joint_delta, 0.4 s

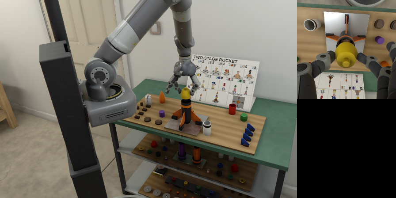R joints 19 42 47 120 -60 46 -82, 494 160 224, 1 1 -100, -65 76 1, 46, tips 0 -36 176, 30 95 176, 0 33 178, -30 105 172. Torso joints 907. Base. Camera -65 -970 912, 26 83 -50, 94 -34 -9

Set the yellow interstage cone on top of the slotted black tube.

R489511486497490494510485t500510497i500500500m500485496r500503498 B500500500
